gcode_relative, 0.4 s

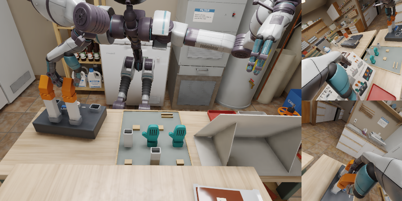R 748 -112 254, 1 0 -100, 2 -100 0, 38, tips 21 28 152, 34 86 155, 9 86 154. L 621 573 354, 1 0 -100, -91 42 0, 119, tips 22 14 152, 30 -130 154, 6 -130 154. Base. Camera 1287 248 608, -80 -7 -59, -12 99 5

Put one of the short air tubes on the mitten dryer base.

T1 G91 G1 X7.5 Y32.1 Z42.5 A0.1 B1.5 C12.7 S58.8
T1 M100 (thumb) 0.9 -4.7 0.2
T1 M100 (index) 0.0 6.0 0.0
T1 M100 (middle) -0.1 6.1 0.0
